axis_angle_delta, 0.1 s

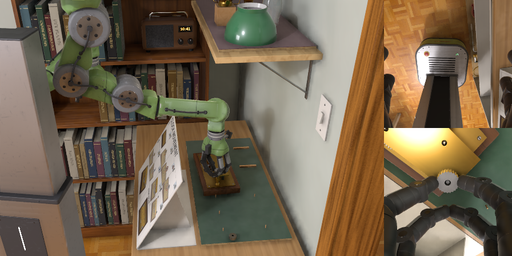R 206 -555 108, 0 0 -100, -54 -84 0, 18, tips 18 -17 146, 18 17 146, -18 6 142, -18 -4 142. L 457 -44 258, 0 0 -100, 0 -100 0, 126, tips 18 74 147, 18 -74 147, -18 -74 147, -18 74 147. Base. Camera -1007 -614 983, 86 10 -50, 11 -99 0

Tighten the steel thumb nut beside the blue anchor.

right position: 0.3 0.3 0.1; rotation: -0.01 -0.01 -1.00 14.2; gripper: 0.3; thumb: 0.0 2.0 -0.9; index: 0.0 -2.8 -1.3; middle: 0.0 -1.7 -0.8; ring: 0.0 1.6 -0.8
left position: 0.0 0.0 0.0; rotation: -0.73 -0.69 -0.02 0.1
base: 0.0 0.0 0.0
